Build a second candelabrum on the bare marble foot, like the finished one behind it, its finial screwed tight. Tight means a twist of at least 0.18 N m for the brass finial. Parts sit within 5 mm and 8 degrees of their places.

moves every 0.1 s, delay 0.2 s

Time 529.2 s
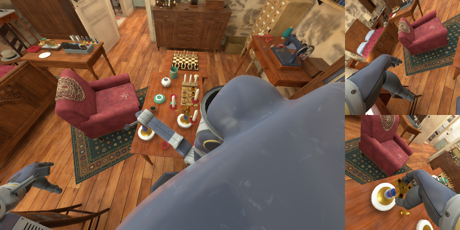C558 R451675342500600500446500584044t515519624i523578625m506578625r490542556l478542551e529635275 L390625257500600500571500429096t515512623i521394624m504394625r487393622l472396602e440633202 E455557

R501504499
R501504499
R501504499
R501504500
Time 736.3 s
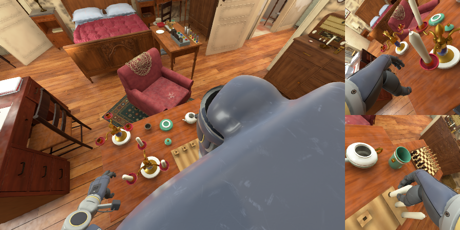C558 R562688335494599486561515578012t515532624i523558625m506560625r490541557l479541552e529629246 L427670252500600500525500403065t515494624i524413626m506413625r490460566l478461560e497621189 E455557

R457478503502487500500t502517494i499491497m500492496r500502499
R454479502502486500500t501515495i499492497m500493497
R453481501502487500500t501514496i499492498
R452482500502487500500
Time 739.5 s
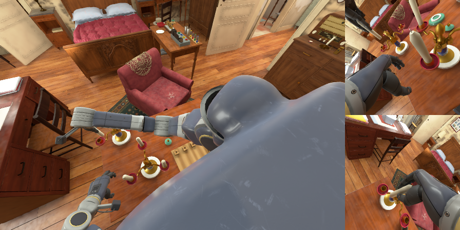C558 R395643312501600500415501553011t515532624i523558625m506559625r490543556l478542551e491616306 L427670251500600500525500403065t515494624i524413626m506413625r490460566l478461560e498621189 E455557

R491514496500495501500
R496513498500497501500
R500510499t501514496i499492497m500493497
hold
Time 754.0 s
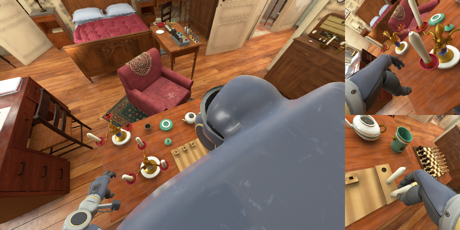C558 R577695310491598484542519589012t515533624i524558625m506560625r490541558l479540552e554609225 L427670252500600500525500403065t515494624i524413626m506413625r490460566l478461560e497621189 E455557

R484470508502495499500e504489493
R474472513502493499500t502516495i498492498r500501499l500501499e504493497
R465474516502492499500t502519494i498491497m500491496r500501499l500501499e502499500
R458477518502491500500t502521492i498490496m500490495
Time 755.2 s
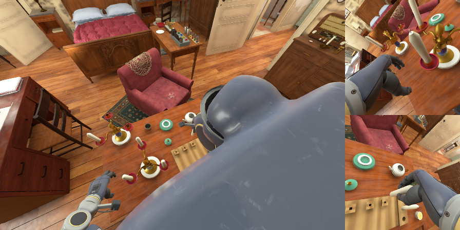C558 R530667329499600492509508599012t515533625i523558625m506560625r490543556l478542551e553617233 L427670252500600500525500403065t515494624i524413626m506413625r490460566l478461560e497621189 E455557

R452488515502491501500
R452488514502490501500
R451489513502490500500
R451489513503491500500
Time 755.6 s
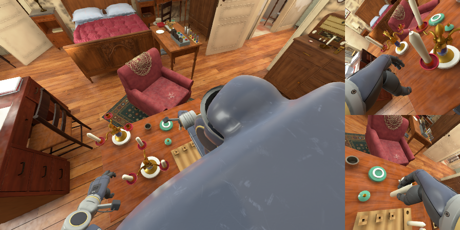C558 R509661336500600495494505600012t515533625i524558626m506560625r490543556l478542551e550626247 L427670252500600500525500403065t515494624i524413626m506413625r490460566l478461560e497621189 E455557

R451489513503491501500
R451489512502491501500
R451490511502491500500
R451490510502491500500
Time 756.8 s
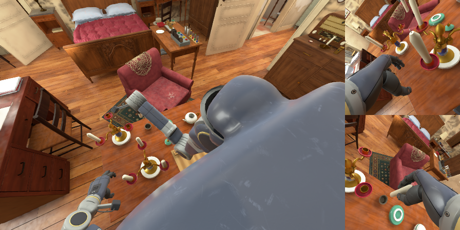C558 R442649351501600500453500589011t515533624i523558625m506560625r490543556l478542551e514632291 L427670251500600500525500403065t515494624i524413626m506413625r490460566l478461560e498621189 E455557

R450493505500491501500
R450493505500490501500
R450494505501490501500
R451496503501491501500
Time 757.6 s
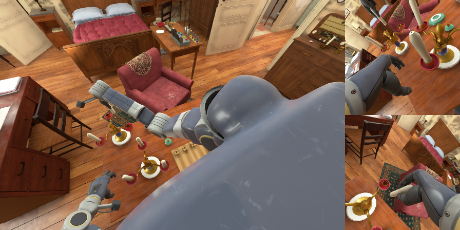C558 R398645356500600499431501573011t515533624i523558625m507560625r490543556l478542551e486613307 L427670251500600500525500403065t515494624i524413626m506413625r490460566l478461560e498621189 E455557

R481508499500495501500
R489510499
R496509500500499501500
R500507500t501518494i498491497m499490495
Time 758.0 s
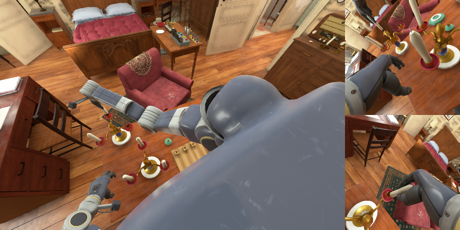C558 R388648356500600500427500568011t515533624i523558625m507560625r490543556l478542551e480606308 L427670251500600500525500403065t515494624i524413626m506413625r490460566l478461560e498621189 E455557

Rt501515496i499493498m499492497
R502500499m500492496
hold
Rt501515495
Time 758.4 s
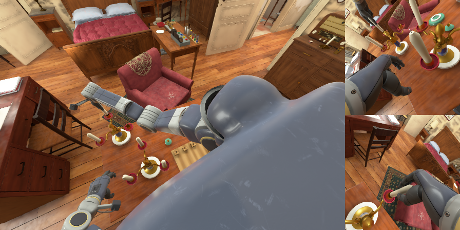C558 R388650356500600500426500567012t515533625i524558626m506560625r490543556l478542551e480606308 L427670251500600500525500403065t515494624i524413626m506413625r490460566l478461560e498621189 E455557

hold
hold
hold
hold
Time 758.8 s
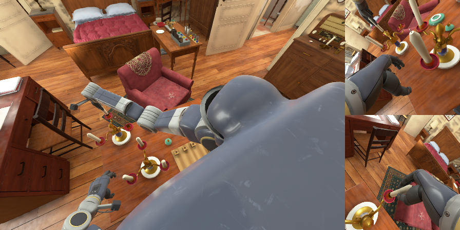C558 R388650356500600500426500567012t515533624i524558626m507560625r490543556l478542551e480606308 L427670251500600500525500403065t515494624i524413626m506413625r490460566l478461560e498621189 E455557

hold
R502498499
hold
R502499499
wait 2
R500501500498500498500
R499504501496500497500
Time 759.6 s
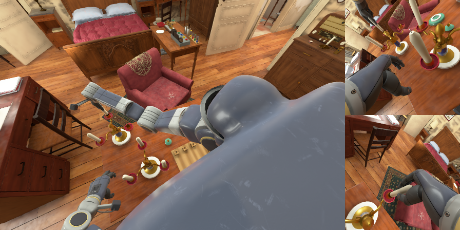C558 R388650356500600500426500567012t515533624i524558626m507560625r490543556l478542551e480606308 L427670251500600500525500403065t515494624i524413626m506413625r490460566l478461560e498621189 E455557

R500504500
R501504499
R501504499
R501503499
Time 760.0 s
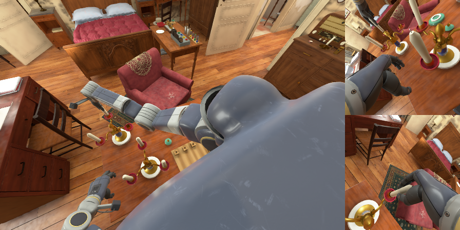C558 R388652356502600496426504567012t515533624i524558626m507560625r490543556l478542551e479603308 L427670251500600500525500403065t515494624i524413626m506413625r490460566l478461560e498621189 E455557

R501501499
hold
hold
hold
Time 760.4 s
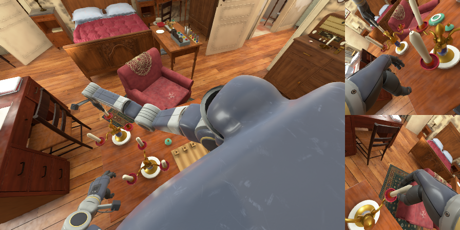C558 R388654356502600496426504567012t515533624i524558626m507560625r490543556l478542551e478604308 L427670251500600500525500403065t515494624i524413626m506413625r490460566l478461560e498621189 E455557

hold
hold
Rt502515495
hold
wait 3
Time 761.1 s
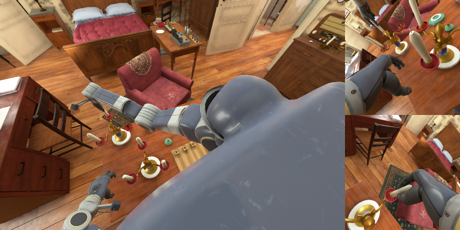C558 R388654356502600496426504567012t515533624i524558626m507560625r490543556l478542551e478604308 L427670251500600500525500403065t515494624i524413626m506413625r490460566l478461560e498621189 E455557

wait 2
R501503499t503522492i497489496m499488495
R502507499t503525490i497488495m499487494
R502509499t503526490
R502511499t504529488i498486494m498485493
R502511498t504532486i497484494m498483492
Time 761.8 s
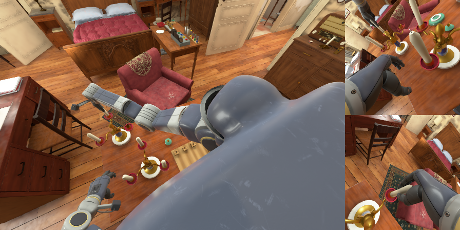C558 R388655356502600496426504567011t515533624i523558625m507560625r490543556l478542551e478604308 L427670251500600500525500403065t515494624i524413626m506413625r490460566l478461560e498621189 E455557

R502511498t505535483i497483492m499482490
R502510499
R502508498t504535483
Ri496483493m496482491
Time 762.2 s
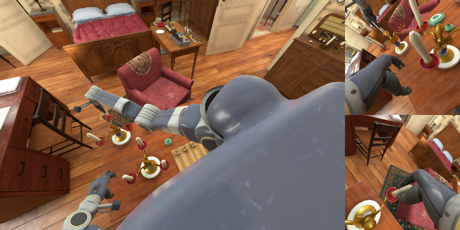C558 R388659356502600497426504567011t516533624i524558625m508560625r490543556l478542551e478604308 L427670251500600500525500403065t515494624i524413626m506413625r490460566l478461560e498621189 E455557

hold
hold
hold
R503506498
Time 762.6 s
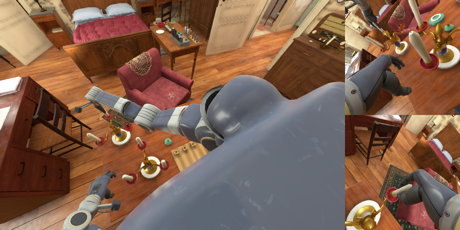C558 R387659356501600497426503567011t515533624i523558625m510561625r490543556l478542551e478603308 L427670252500600500525500403065t515494624i524413626m506413625r490460566l478461560e498621189 E455557

hold
hold
R503507498
R503508498
R503509498t505535483m495481490
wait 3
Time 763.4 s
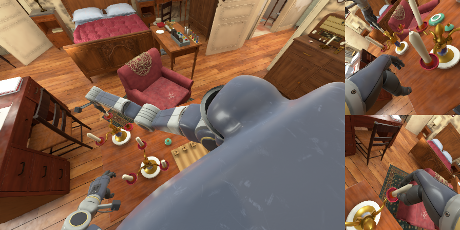C558 R387659357501600497426503567011t515533624i523558625m510561625r490543556l478542551e477603309 L427670252500600500525500403065t515494624i524413626m506413625r490460566l478461560e498621189 E455557

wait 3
R504505498t503519494i499491497m497490496
R504500498t500499500i500499500m500499500
R503500498t500498500i500501500m501501500
Rt500498500i499503500m501503500
Rt500497500i499504500m501504500
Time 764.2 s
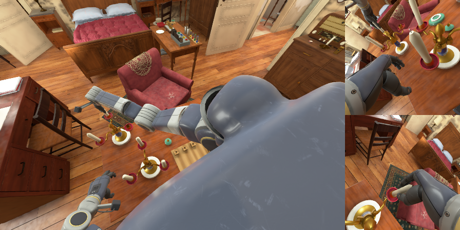C558 R388659356502600496426504567013t515532625i524559626m509561625r490543556l478542551e478604308 L427670252500600500525500403065t515494624i524413626m506413625r490460566l478461560e498621189 E455557

Rt500493500i500509500m500507500r500499502l500499501
Rt500493500i500511500m500509500r500498506l501497503
Ri500507500m498505500r500498506l500499504
Ri500502500m498500500r500498504l501499503
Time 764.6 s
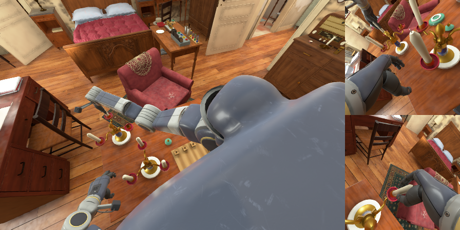C558 R388659356502600496426504567026t515526625i523566626m510568625r490542557l478541551e479604308 L427670251500600500525500403065t515494624i524413626m506413625r490460566l478461560e498621189 E455557

R501494500t500498500i501501500m497500500r500500504l500501504
R501487499501500501500m498500500l501499504
R501478499t500499500r500500503l500499504
R502470499
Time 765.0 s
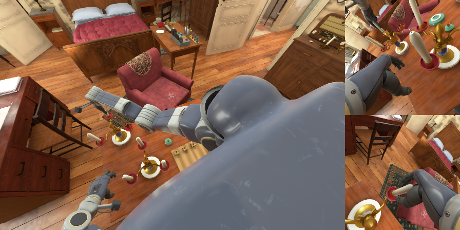C558 R388657356502600496426504567033t515523624i524571626m507571625r490540563l478540556e479605308 L427670251500600500525500403065t515494624i524413626m506413625r490460566l478461560e498621189 E455557

R501464499501500500500r500500501l500500501
R502464499
R508470500501501501500
R519480501501503501500
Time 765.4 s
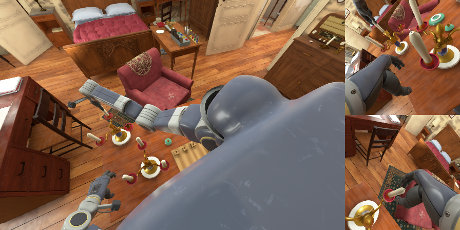C558 R388644356501600498426502567034t515522624i524571626m506571625r490540566l478539559e479604309 L427670251500600500525500403065t515494624i524413626m506413625r490460566l478461560e498621189 E455557

R531490501501504500500
R541496501501504500500
R548500501501505500500
R551503500500505500500
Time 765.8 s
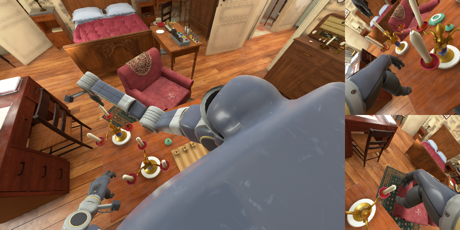C558 R398636356500600500429500571034t515522624i524571626m506571625r490540566l478539559e487612308 L427670251500600500525500403065t515494624i524413626m506413625r490460566l478461560e498621189 E455557

R553505499499505500500
R553507498500506500500
R553507498500506499500
R553508497500506499500
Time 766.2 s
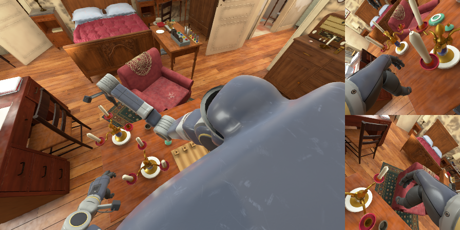C558 R420638356499600500435499576034t515522624i524571626m506571625r490540566l478539559e501624302 L427670251500600500525500403065t515494624i524413626m506413625r490460566l478461560e498621189 E455557

R552509496500506499500
R552509495499505499500
R552509495499505500500
R552509494500506500500
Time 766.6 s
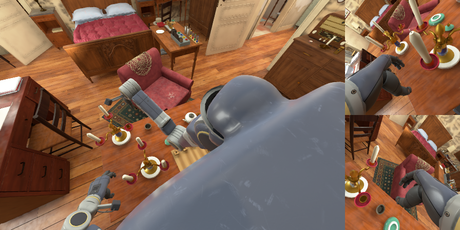C558 R443642355500600500443500582034t515522624i524571626m506571625r490540566l478539559e514631293 L427670251500600500525500403065t515494624i524413626m506413625r490460566l478461560e498621189 E455557

R552509493500506499500
R551509493500506499500
R551510492500506500500
R551510491500505500500
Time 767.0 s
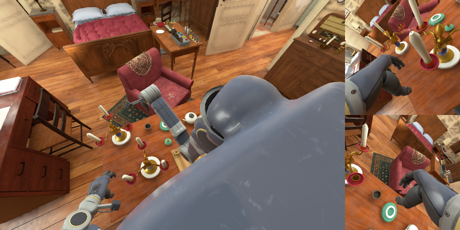C558 R466646353500600500450500587034t515522624i524571626m506571625r490540566l478539559e527635280 L427670251500600500525500403065t515494624i524413626m506413625r490460566l478461560e498621189 E455557

R550510491500505499500
R550511491500506499500
R551511490500506500500
R551511489500506500500
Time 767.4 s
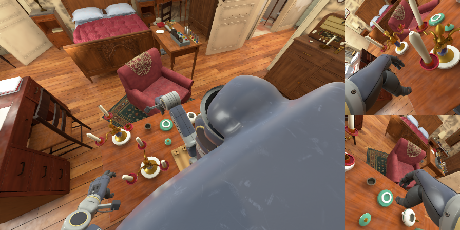C558 R489650349500600500458500591034t515522624i524571626m506571625r490540566l478539559e537634264 L427670252500600500525500403065t515494624i524413626m506413625r490460566l478461560e497621189 E455557

R550511488499506500500
R550512488498505501500
R550512488497505501500
R549512488497506501500
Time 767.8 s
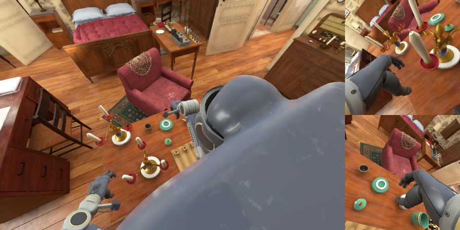C558 R511655345499600499466500594034t515522624i524571626m506571625r490540566l478539559e540629249 L427670252500600500525500403065t515494624i524413626m506413625r490460566l478461560e497621189 E455557

R549513487497506501500
R549514486497506501500
R549514485497506501500
R548514485497506501500
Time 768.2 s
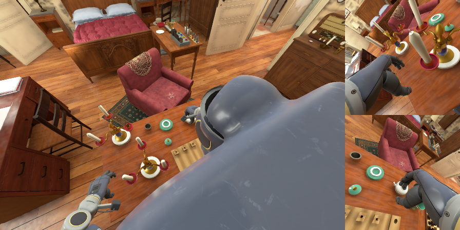C558 R533661339497600495474504597034t515522624i524571626m506571625r490540566l478539559e538626242 L427670252500600500525500403065t515494624i524413626m506413625r490460566l478461560e497621189 E455557

R547515484497505501500
R547516484497505501500
R544516485497505501500
R539516486497505501500
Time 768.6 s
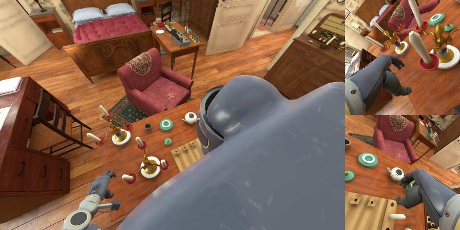C558 R555668332494599491482508598034t515522624i524571626m506571625r490540566l478539559e535627243 L427670252500600500525500403065t515494624i524413626m506413625r490460566l478461560e497621189 E455557

R531516487497504501500
R523516490497503501500
R515514494496503501500
R507512497496502501500
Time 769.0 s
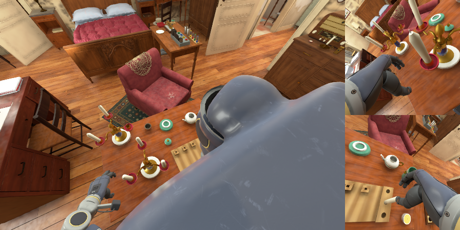C558 R570675326491599487489512599034t515522624i524571626m506571625r490540566l478539559e533630249 L427670252500600500525500403065t515494624i524413626m506413625r490460566l478461560e497621189 E455557

R503509499
hold
R500500499500500500500
hold
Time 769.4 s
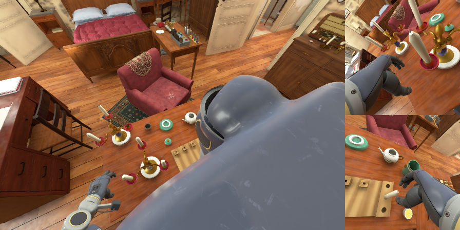C558 R573680325489598483491516598034t515522624i524571626m506571625r490540566l478539559e533631252 L427670252500600500525500403065t515494624i524413626m506413625r490460566l478461560e497621189 E455557

hold
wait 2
R499500500
hold
R499500500
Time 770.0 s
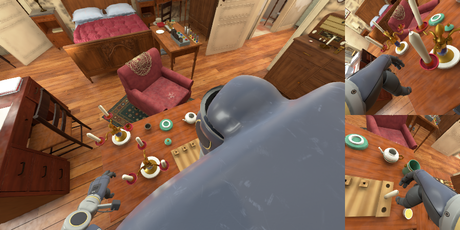C558 R573680325489598483491516598034t515522624i524571626m506571625r490540566l478539559e533631252 L427670252500600500525500403065t515494624i524413626m506413625r490460566l478461560e497621189 E455557

hold
hold
R499507499
R499515498
R498521497
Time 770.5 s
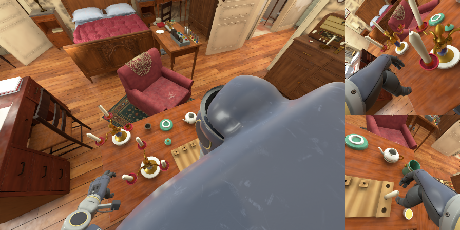C558 R573681325489598483491516598034t515522624i524571626m506571625r490540566l478539559e533631252 L427670252500600500525500403065t515494624i524413626m506413625r490460566l478461560e497621189 E455557

R498524496
R498523495
R497521495
R497518496
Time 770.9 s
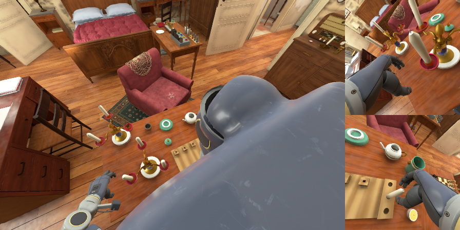C558 R572691324489598483491516598034t515522624i524571626m506571625r490540566l478539559e533630250 L427670252500600500525500403065t515494624i524413626m506413625r490460566l478461560e497621189 E455557

R498514497t500504500i500495500m500496500
R499510498t500504499i499497499m500498499
R499508499t501511498i499494499m500495499r500500498l501500498
R499504499t500501500i500498500m500499500r499500500l501500500
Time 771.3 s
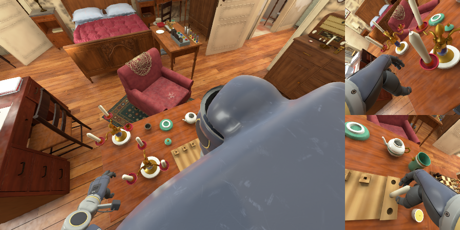C558 R571698322489598483491516598029t515525624i524568625m506569625r490540566l478539559e533630249 L427670252500600500525500403065t515494624i524413626m506413625r490460566l478461560e497621189 E455557

Rt500507499i500495500m500496500r500500499l500500499
Rt499497501i500501500m500499501r500500501l500500501
Rt500503500i500498500m500498500
Rt500499501i500498500m500498500r500500501
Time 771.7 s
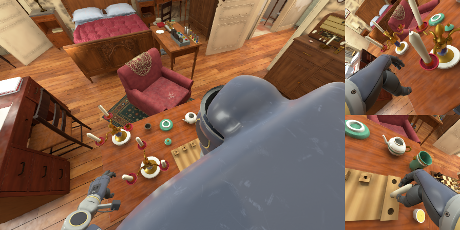C558 R571699322489598483491516598019t515531623i523564625m506566625r490540565l479539559e533630249 L427670252500600500525500403065t515494624i524413626m506413625r490460566l478461560e497621189 E455557

Rt500503500i500496500m500495500
Rt500503500i500496500
Rt500504500i500496500m500496500
Rt500499500i500496500m500501500
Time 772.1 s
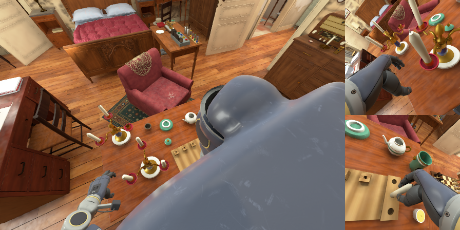C558 R571699322489598483491516598016t515531624i524562625m506562625r490540566l479539559e533630249 L427670252500600500525500403065t515494624i524413626m506413625r490460566l478461560e497621189 E455557

Rt500506498i500498499m500497498r500500499
Rt501515495i499495498m499493497r500500497l500500498
Rt502516495l501500497
Rt502513496i499494498r500500497
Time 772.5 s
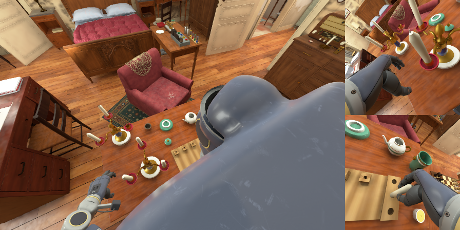C558 R571699322489598483491516598013t515532624i524560625m506561625r490540565l479539559e533630249 L427670252500600500525500403065t515494624i524413626m506413625r490460566l478461560e497621189 E455557

Rr500500497l501501497
Rt501513496r500500497
Rr500500497l500500498
Rr500500497l500500498
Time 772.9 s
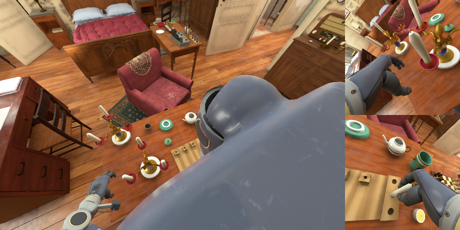C558 R571699322489598483491516598012t515533624i524560625m506561625r490540561l479540555e533630249 L427670252500600500525500403065t515494624i524413626m506413625r490460566l478461560e497621189 E455557

Re505498497
Rr500501498l500501498e513495491
Re518492487
Re520491487
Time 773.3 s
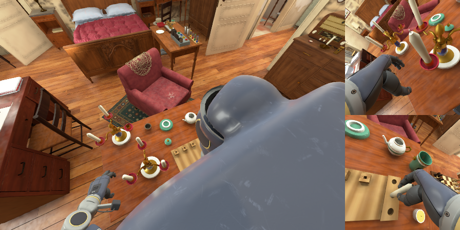C558 R571699322489598483491516598012t515533624i524560625m506561625r490540558l479540553e536629247 L427670252500600500525500403065t515494624i524413626m506413625r490460566l478461560e497621189 E455557

Rr499501499l500501499e520491488
R500495499e518490487
R499487499501500499500e511491488
R498479500502499498500i498493498r500501499
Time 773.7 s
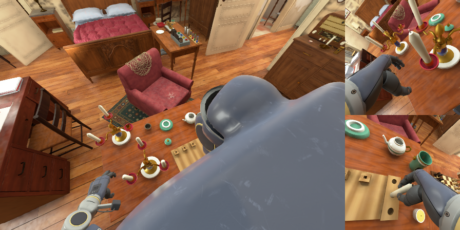C558 R571699322489598483491516598012t515533624i524560625m506561625r490541557l478541551e544625242 L427670252500600500525500403065t515494624i524413626m506413625r490460566l478461560e497621189 E455557

R496473500502499499500
R486472500502497499500t502515495i498492497m500492497r500502499
R474473501502495499500t502514495i499493497m500493497
R463475502502494499500t502516495i499492497m500492497e503489484
